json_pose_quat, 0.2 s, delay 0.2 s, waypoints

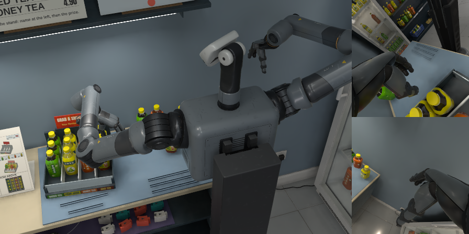R 440 -298 497, 0 0 -100, 100 -1 0, 96, tips 17 -13 122, 29 106 123, 6 107 125, -18 107 121. L 503 347 203, 0 -1 -100, 34 94 -1, 40, tips 16 -18 123, 26 -75 124, 6 -75 124, -13 -41 64. Camera -858 415 1476, 73 -20 -66, -28 -96 -3
{"right": {"position": [0.440, -0.298, 0.497], "rotation": [0.002, 0.709, 0.705, 0.001], "gripper": 0.096, "thumb": [0.017, -0.013, 0.122], "index": [0.029, 0.106, 0.123], "middle": [0.006, 0.107, 0.125], "ring": [-0.018, 0.107, 0.121]}, "left": {"position": [0.503, 0.347, 0.203], "rotation": [0.001, 0.170, 0.985, -0.005], "gripper": 0.040, "thumb": [0.016, -0.018, 0.123], "index": [0.026, -0.075, 0.124], "middle": [0.006, -0.075, 0.124], "ring": [-0.013, -0.041, 0.064]}}

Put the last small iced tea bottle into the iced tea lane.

{"right": {"position": [0.440, -0.299, 0.496], "rotation": [0.000, 0.707, 0.707, 0.000]}, "left": {"position": [0.510, 0.231, 0.193], "rotation": [0.001, 0.170, 0.985, -0.007], "thumb": [0.016, -0.019, 0.123], "ring": [-0.013, -0.041, 0.066]}}
